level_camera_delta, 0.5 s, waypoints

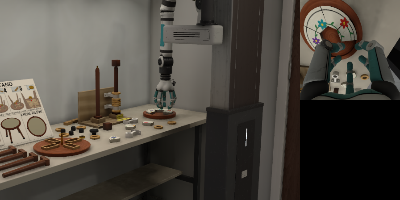R 90 435 2264, 0 100 0, 6 0 -100, 52, tips 0 -34 147, 32 -10 146, 20 28 147, -21 27 146, -32 -11 147. Camera 1260, 0 17 98, 100 -1 0

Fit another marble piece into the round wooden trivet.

R412501330500520500501t500500499i500500500m501501500r500500500l500500500
